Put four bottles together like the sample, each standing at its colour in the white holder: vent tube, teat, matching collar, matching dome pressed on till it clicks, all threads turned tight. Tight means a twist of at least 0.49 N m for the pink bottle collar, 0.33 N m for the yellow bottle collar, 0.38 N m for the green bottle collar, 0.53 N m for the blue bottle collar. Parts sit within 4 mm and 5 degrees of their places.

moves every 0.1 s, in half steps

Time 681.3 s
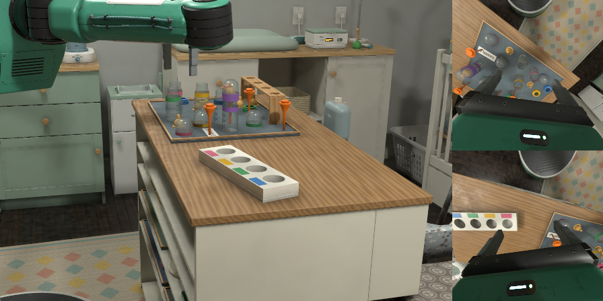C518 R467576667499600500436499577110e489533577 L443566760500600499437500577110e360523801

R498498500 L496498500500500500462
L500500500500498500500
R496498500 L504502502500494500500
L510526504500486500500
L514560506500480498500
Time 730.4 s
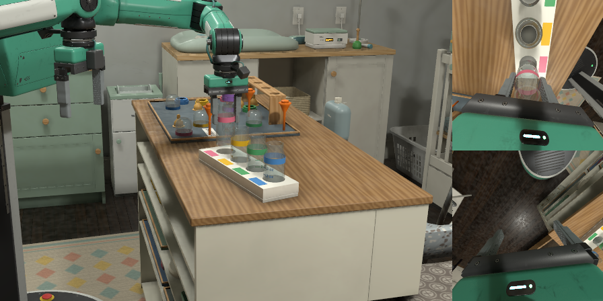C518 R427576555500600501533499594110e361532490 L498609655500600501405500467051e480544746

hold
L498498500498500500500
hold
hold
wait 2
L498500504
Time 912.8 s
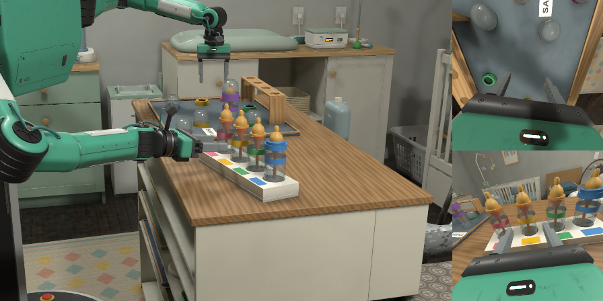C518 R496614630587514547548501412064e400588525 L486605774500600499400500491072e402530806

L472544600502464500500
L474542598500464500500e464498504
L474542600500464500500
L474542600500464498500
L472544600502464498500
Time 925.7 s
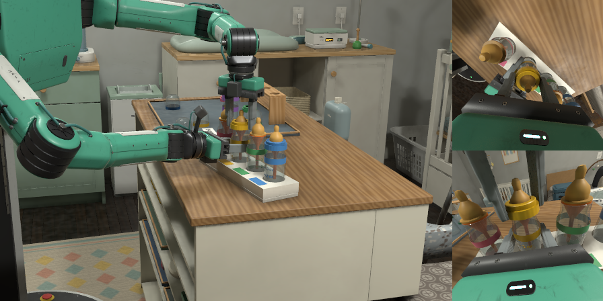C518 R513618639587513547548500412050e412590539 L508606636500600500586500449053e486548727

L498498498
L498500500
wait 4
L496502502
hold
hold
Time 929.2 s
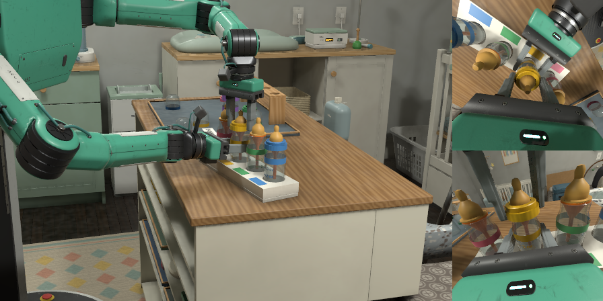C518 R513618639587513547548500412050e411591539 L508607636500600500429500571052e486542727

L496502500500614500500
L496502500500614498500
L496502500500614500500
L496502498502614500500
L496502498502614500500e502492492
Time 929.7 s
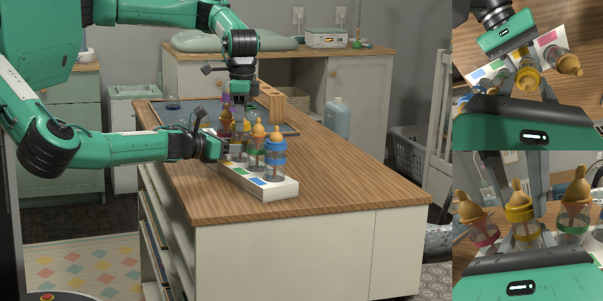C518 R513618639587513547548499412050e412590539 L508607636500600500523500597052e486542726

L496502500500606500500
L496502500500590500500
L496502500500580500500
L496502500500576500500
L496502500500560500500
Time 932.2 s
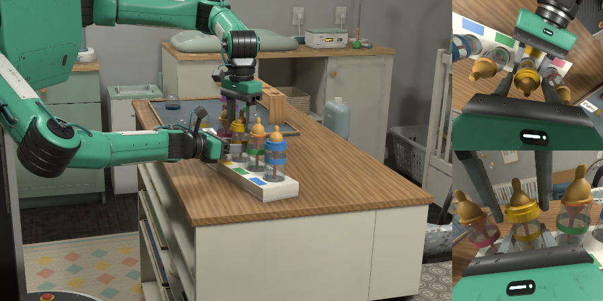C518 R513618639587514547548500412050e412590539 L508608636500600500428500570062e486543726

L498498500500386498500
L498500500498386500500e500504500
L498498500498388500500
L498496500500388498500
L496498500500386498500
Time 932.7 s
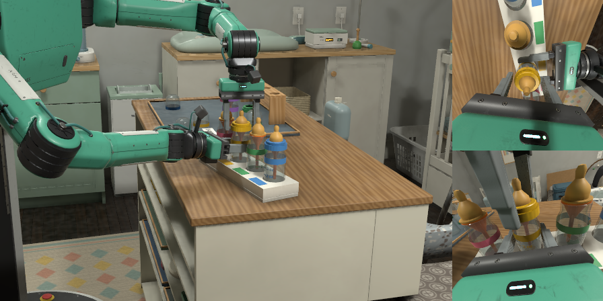C518 R513618639587514547548500412050e412590539 L508608636500600500403500475062e486544727

L496498500500386500500
L498498500500386500500
L498498498500386500500
L498498498500388498500e500504496
L498498500500388498500
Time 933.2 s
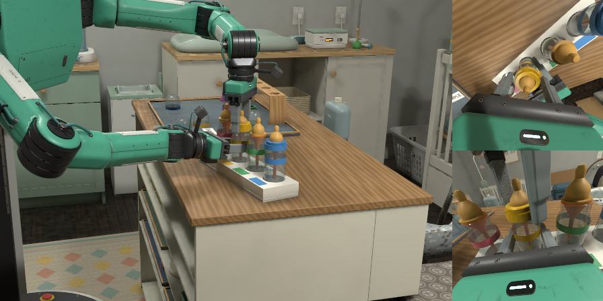C518 R513618639587514547548500412050e412590539 L508608636500600500471500404062e486546727

L498498500498386500500
L498498500498386500500
L498498502500386500500
L496498500500386500500e500506496
L496498500500386500500
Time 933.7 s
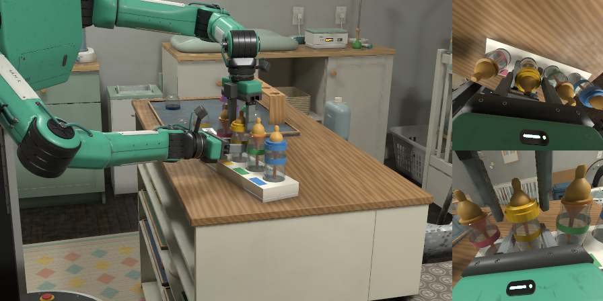C518 R513618639587514547548500412050e412590539 L508608636500600499567500426062e486548727

L498498500500392500500
L498500500500416500500
L498500498500444500500
L496498500500460500500
L498496500500464498500
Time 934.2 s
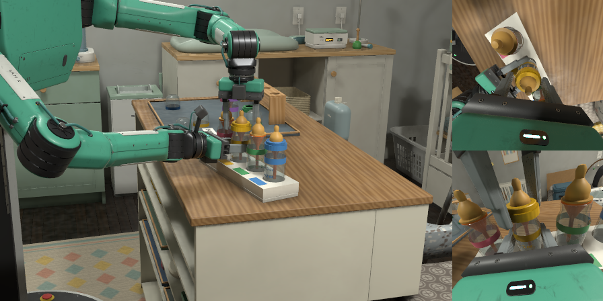C518 R513618639587514547548500412050e412590539 L508608636500600499599500485062e485550727

L498498500500478498500
L498498500500492500500
hold
hold
hold
L498498500500500500460
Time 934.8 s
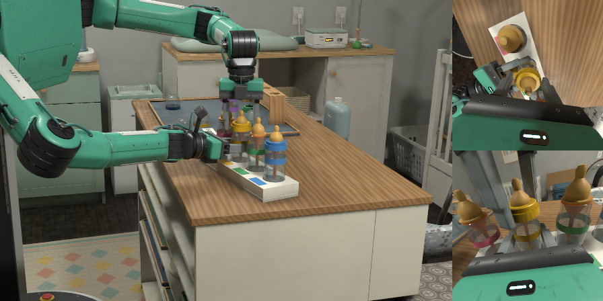C518 R513618639587514547548500412050e412590539 L508608636500600499600500496062e485550727

L498498500500500500460
L498498500500500500460
L496498500500500500490
L496498498500502500490
L496498498500508500490
L496498500500518500500
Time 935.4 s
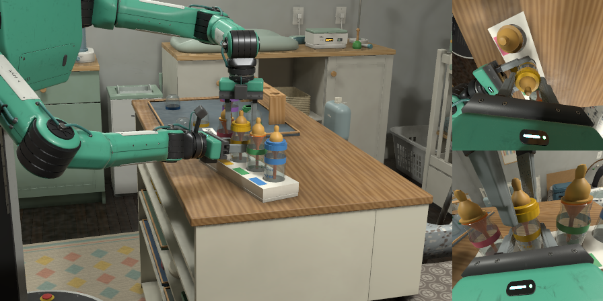C518 R513618639587513547548500412050e412590539 L508608636500600500600500495051e485550727

L496498500500538500500
L496498500500560500500
L496498500502584500500
L496498498502604500500e504484492
L496498498502612500500
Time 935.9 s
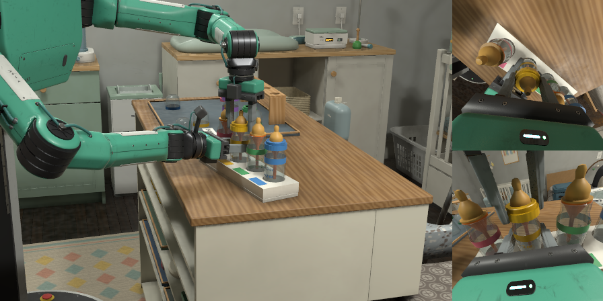C518 R513618639587513547548500412050e412591539 L508608636500600500578500438051e486548727

L496498500500614500500
L496498500500614502500
L496498500502614502500
L496498500502614500500
L496500498500614500500
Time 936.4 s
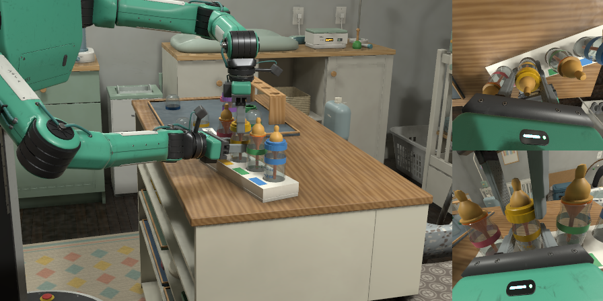C518 R513618639587513547548500412050e412591539 L508608636500600500488500401051e486546727

L496498500500614500500
L496498500502614500500
L496500500502614500500
L496500500502614502500
L496500500502614502500
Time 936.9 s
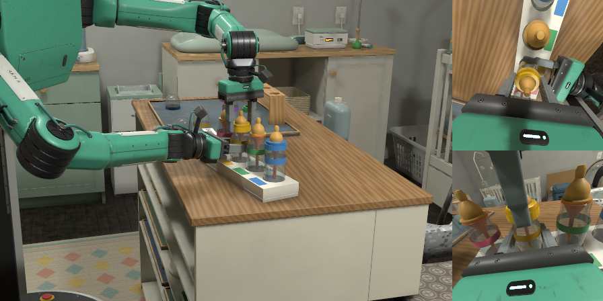C518 R513618639587513547548500412050e412591539 L508608636500600500409500459051e486545727

L496500500502614500500e502488496
L496500500500614500500
L498500500502614500500
L498500500502614500500
L498500500502612500500
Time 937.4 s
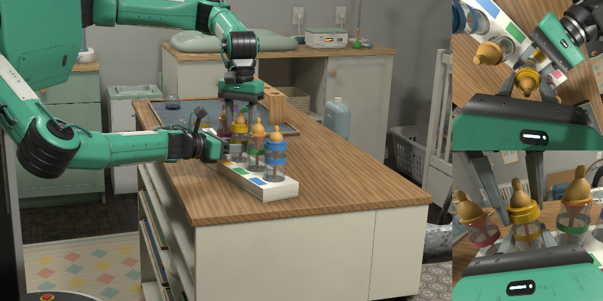C518 R513618639587513547548500412050e412591539 L508608636500600500418500557051e486543727

L498500500502614500500
L498500500502614500500
L496500500500614500500
L496500500500614500500
L496500500502614500500
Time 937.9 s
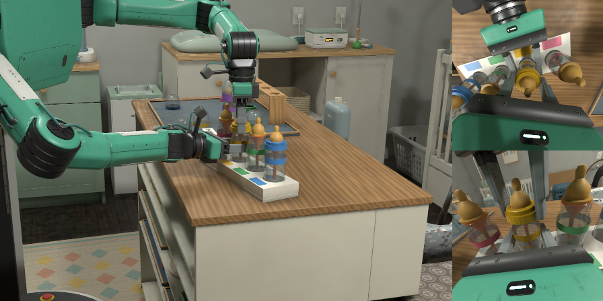C518 R513618639587513547548500412050e412590539 L508609636500600499506501600051e486542727

L498500498502612500500
L498500498502602500500
L496500500500588500500
L496500500500570500500
L496498498500554500500e502494492
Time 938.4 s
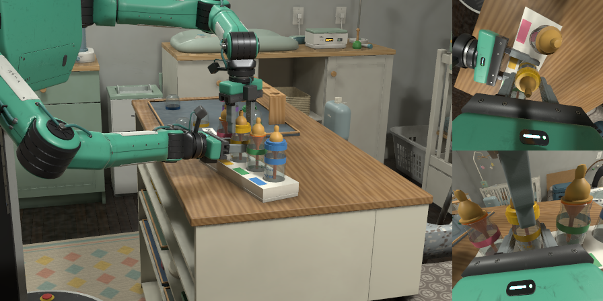C518 R513618639587513547548500412050e412590539 L508609636500600500579500561051e486541726

L496498498500544500500
L496498498500538500500
L498498500500524500500
L498498500500510500500
hold
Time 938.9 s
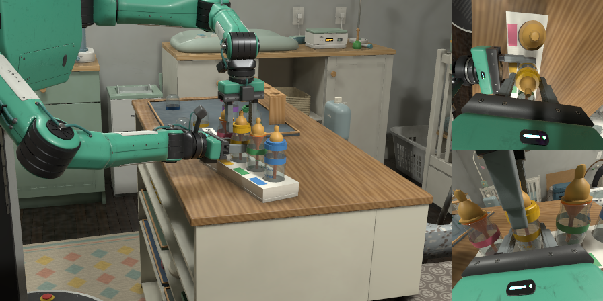C518 R513618639587513547548500412050e412590539 L508609636500600500593500538051e487540726

hold
L496498498500500500511
hold
L498498500
hold
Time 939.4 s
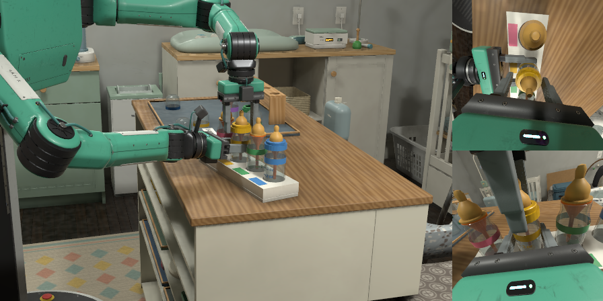C518 R513618639587514547548500412050e412590539 L508609636500600500593500538062e487540726

L498498500500484500500
L498498500500460500500
L498498500500430500500
L498498500500406498500
L498498500500392498500
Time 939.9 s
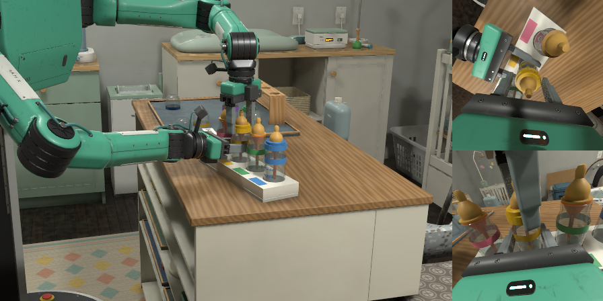C518 R513618639587514547548500412050e412590539 L508609636500600500559500581062e486541726

L498498500498388500500e500504498
L498498500498386500500
L496498500500386500500
L496498500500386500500
L498498500500386500500
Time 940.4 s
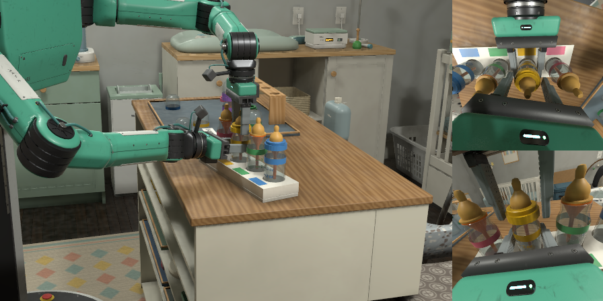C518 R513618639587514547548500412050e412590539 L508609636500600500461500592062e486543726

L498498500500396500500
L498498498500416498500e500502498
L498498500500444498500
L498498500500474500500
hold
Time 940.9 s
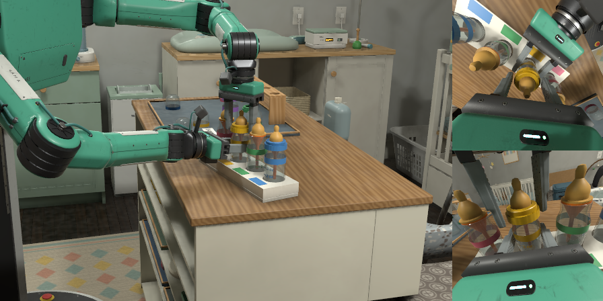C518 R513618639587514547548500412050e412590539 L508609636500600500419500559062e486543726

hold
hold
L496498500500500498460
L498498500500500498460
L498498500500500500460
L498498500500500500490
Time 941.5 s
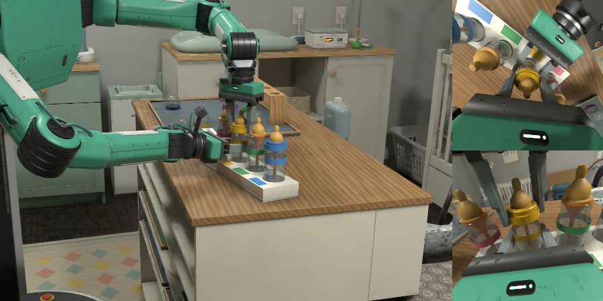C518 R513618640587514547548500412050e412590539 L508609636500600500419500559051e486543726

L498498500500504500490
L498498500500512500490
L498498500500528500500
L498498500500548500500
L498498500500572500500
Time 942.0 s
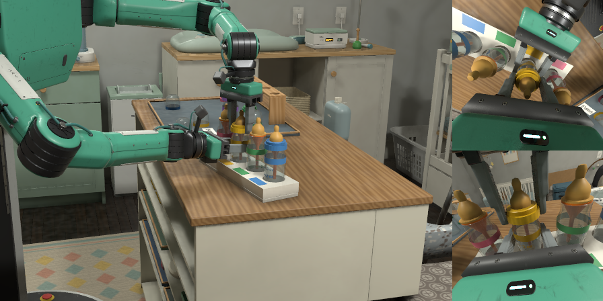C518 R513618640587514547548500412050e412590539 L508609636500600500437500578051e486543726

L498498500500594500500
L498498500500608500500
L498498500500612500500
L496498500500604500500
L496498498500588500500
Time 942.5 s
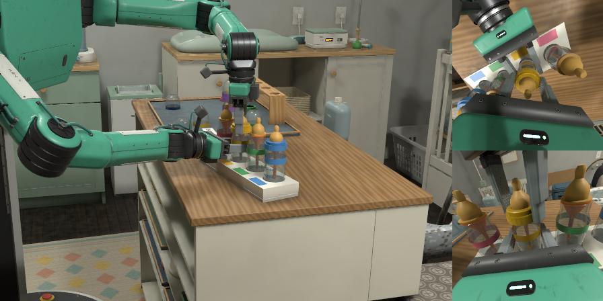C518 R513618639588514546547500412050e412590539 L508609636500600499524501597051e486542727

L496498498502574500500e502494492
L496498498502570500500
L496498500500560500500
R496498504500492500490 L498498502500544500500
R496498502500494500490 L498498500502526500500
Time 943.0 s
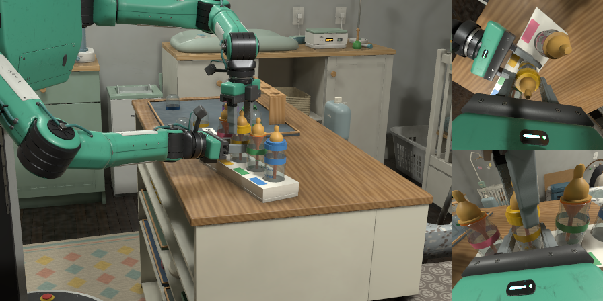C518 R513618639588513545546500411050e412591540 L508609636500600499565501576051e486541727

R498498502500494500490
hold
R498498502
R498498502498498500500
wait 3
L496498500500502500500
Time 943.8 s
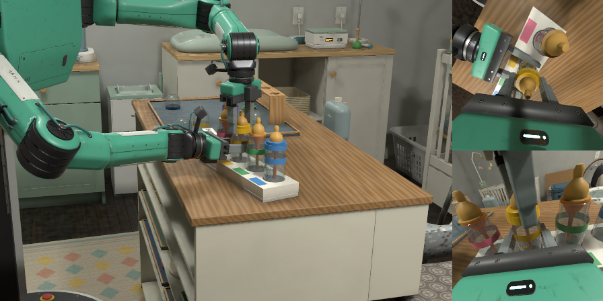C518 R513618639588513546546501411050e412591539 L508609636500600500567500574051e486541726

L496498500500510500500
L496498498500516500500
L496498498502522500500
L496498500502526500500
L496498500500528500500
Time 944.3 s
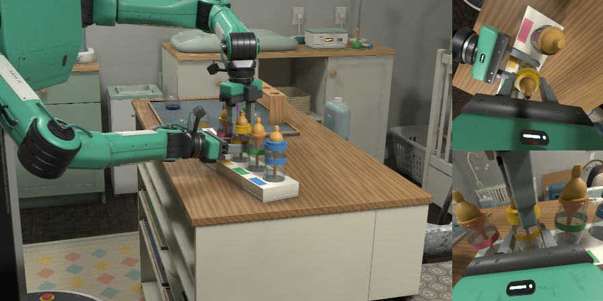C518 R513618639589513543543500410050e412591540 L508609636501600499574500567051e486541726

L496498500500528502500
L496498500502524502500
L494498498502518500500
L494498498
hold
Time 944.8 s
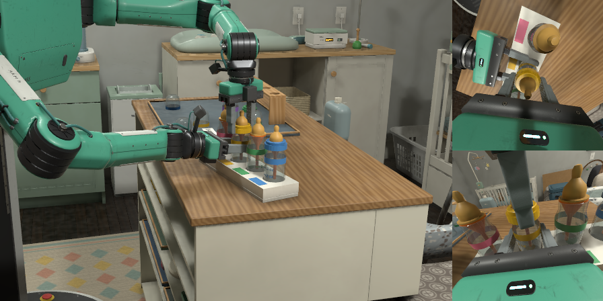C518 R513618639589513543544500410050e412591540 L508609636501600500579500562051e486541726

R498498504498490500514 L496498500500510502521
hold
hold
hold
R494496498 L498494500
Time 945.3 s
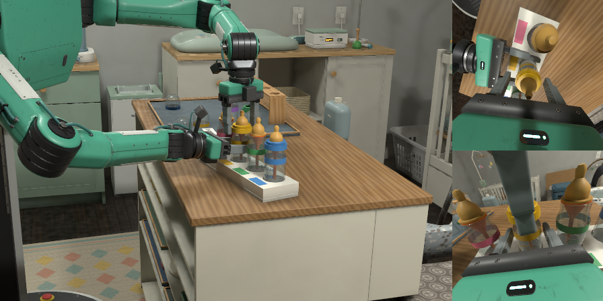C518 R513618639587514547547500412064e412590539 L508609636500600500581500558072e486541726

R482494492 L496476500
R468492486 L496454506500498500500
R450490476 L496438530500486498500
R434490470 L494434560500474500500
R426490472 L494446582500466500500e482472576
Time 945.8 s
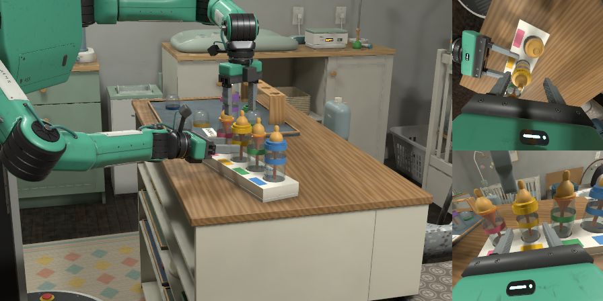C518 R504617635587514547547500412064e406589532 L507598642500600500576500566072e485536733

R426490484 L494460592500462500500e476480580
R436492514e480502484 L494476594500460500500e470488580
R446494544e498518514 L496484594500460500500
R456498562e510528532 L496492594500460500500
R464498562e514526536 L494494594500460500500
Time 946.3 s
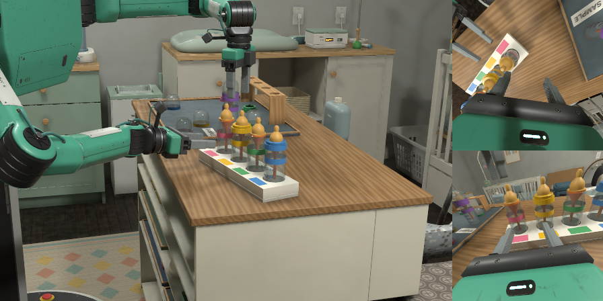C518 R487616641587514547547500412064e402592530 L506592669500600499544501590072e476533755

R472496550e514518532 L494496592500460500500
R480498534e510512522 L494496592502460500500
R488500516e506506512 L492496592502462500500
Re502502504 L492496592500462500500
L494494592500460500500
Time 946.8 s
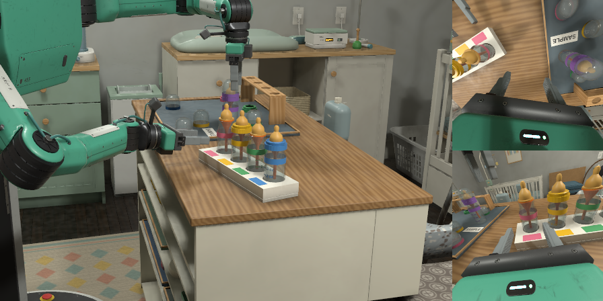C518 R484616648587514547548499412064e404595535 L505591693500600499510501599072e463533774

L494494592500460500500
L492496592502460500500
L492496592502460500500
L494496592500460500500
L494496592500460500500
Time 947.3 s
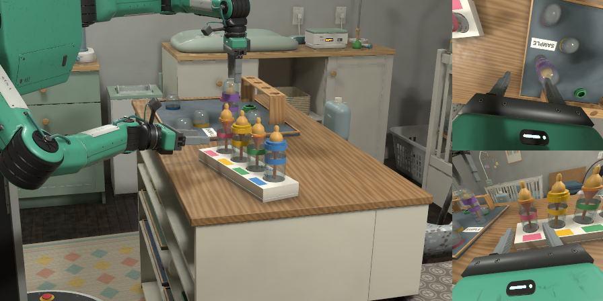C518 R484616648587514547548500412064e404595535 L504591718500600499474501596072e446534789

L492496592500460500500
L492496592500462500500
L492498592500462500500
L492500592502460500500
L494502592502460500500
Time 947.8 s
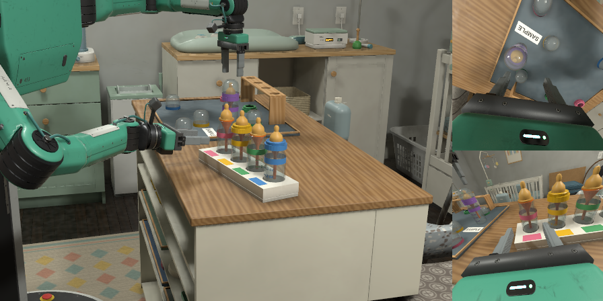C518 R484616648587514547548500412064e404595535 L503591742500600500441500581072e430534798

L494504592500460500500
L492508592500460500500
L492510592500460500500
L492510590502460500500e462504514
Re502502500 L494510590502462500500e466506510
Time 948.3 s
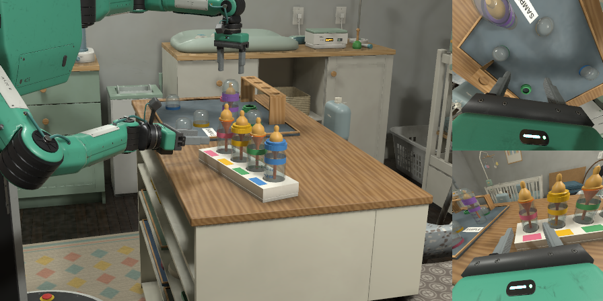C518 R484616648587514547548499412064e404595535 L502594766500600500416500555072e417534803

L494510590500462500500e468504508
L494510592500460498500e470500508
L490512592502460500500e474500506
L492512592502460500500e482500506
L494510590500460500500e486500504
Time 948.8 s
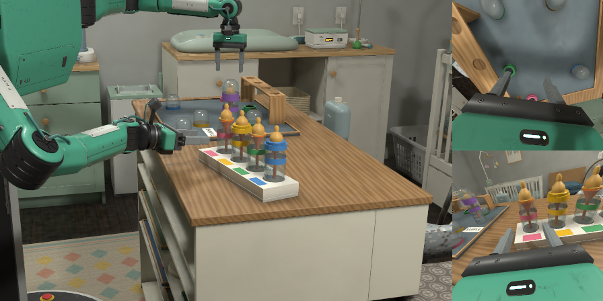C518 R484616648587514547548500412064e404595535 L501598791500600500402500521072e409535805

L494510590500460500500e490502502
L492510590500462500500e494502502
Re500500502 L492510592502462500500e498502500
L492510590502460498500
L494512590502460498500
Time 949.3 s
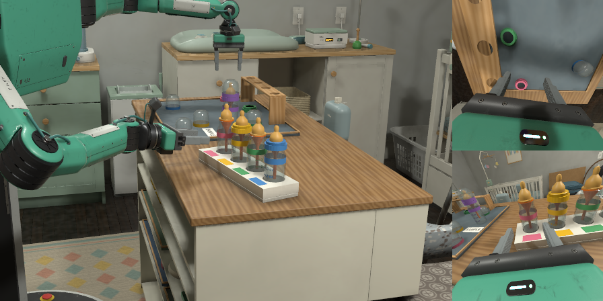C518 R484616648587514547548500412064e404595535 L500601815500600499401500485072e407535806

L492512592500460500500
L494516588500462500500
L494538582502464500500
L494562572502468500500
L496582550502478500500
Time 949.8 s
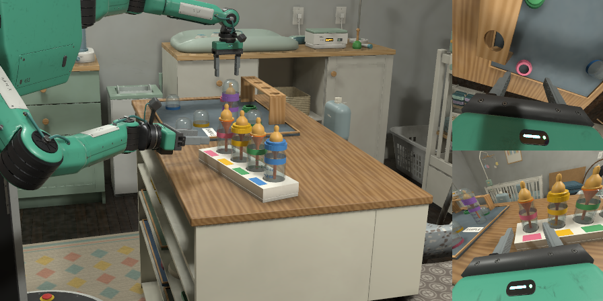C518 R484616648587514547548500412064e404595535 L499612837499600499411499454072e413535804

L498590528500488498500
L498574510
L496548504502498498500
L496520498
L496504498
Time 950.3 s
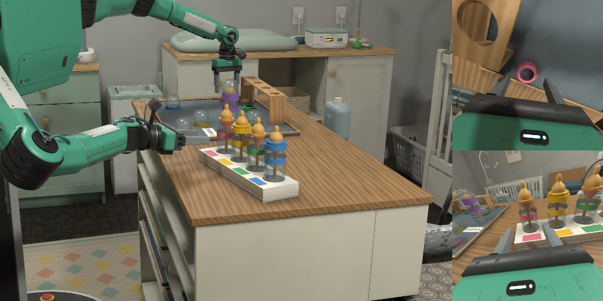C518 R484616648587514547548500412064e404595535 L499627840500600500413500451072e420536802

L498498498500500500500
hold
hold
hold
hold
L498494496
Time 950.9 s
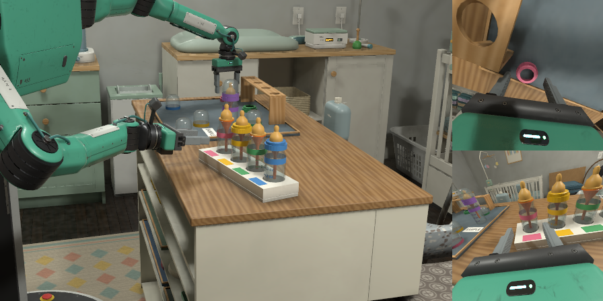C518 R484616648587514547548500412064e404595535 L499627840500600500413500451072e420536802

hold
hold
hold
L498508500
L498522502
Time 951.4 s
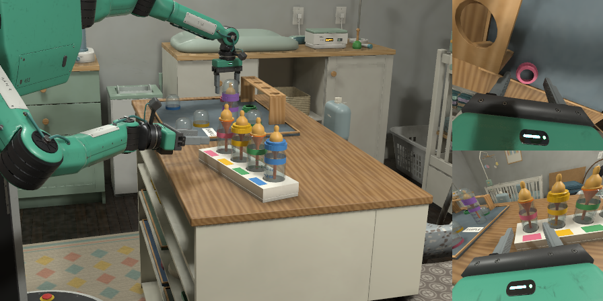C518 R484616648587514547548500412064e404595535 L499628840500600500413500451072e421536802

L498528502
L498524500
L496520498
L498516498
L498508498
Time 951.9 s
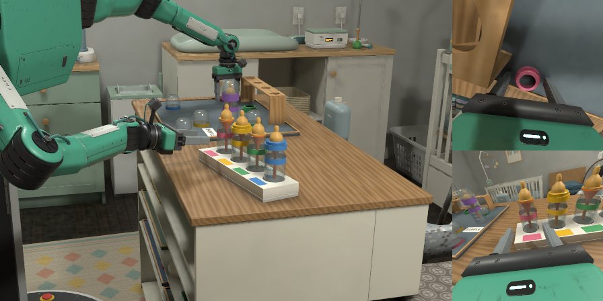C518 R484616648587514547548500412064e404595535 L499634840500600500413500451072e425537801

hold
hold
L496496500
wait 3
L498498500
hold
hold
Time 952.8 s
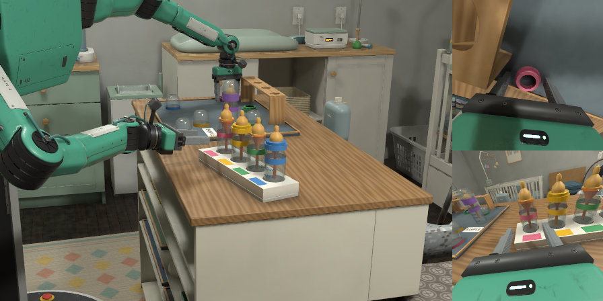C518 R484616648587514547548500412064e404595535 L499635840500600500413500451072e425537800

hold
L496496498500500500476
hold
L498496498
hold
R506498502
